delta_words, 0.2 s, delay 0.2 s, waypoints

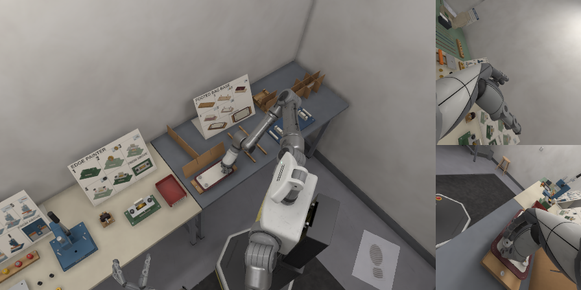R 141 1691 922, -1 100 1, -64 0 -77, 25, tips 15 30 134, 25 71 136, 7 71 135, -11 43 71. L -271 1247 280, -19 -17 97, 98 -2 19, 104, tips 9 10 133, 25 -112 135, 7 -113 135, -11 -113 131. Base. Camera 1735, 4 84 54, 100 -4 0

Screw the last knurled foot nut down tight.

R up 2 ccw 36 open 1t500500500i500500500m500501500r500501500 L right 0 tipaway 0 B500500500
